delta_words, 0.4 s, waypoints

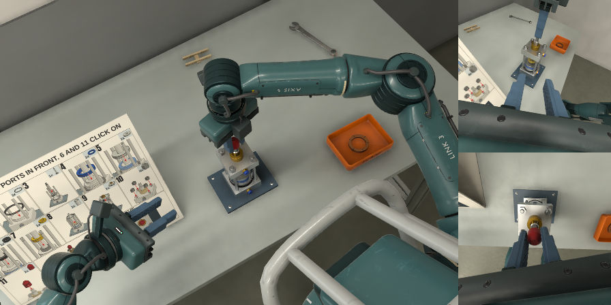R -80 816 464, -1 100 0, 72 0 69, 21. L -214 790 310, 58 47 66, 75 1 -66, 30. Base. Camera 1019, -10 88 47, 99 11 0

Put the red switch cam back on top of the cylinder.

R left 2 down 8 away 1 close 21 L right 0 B500500500
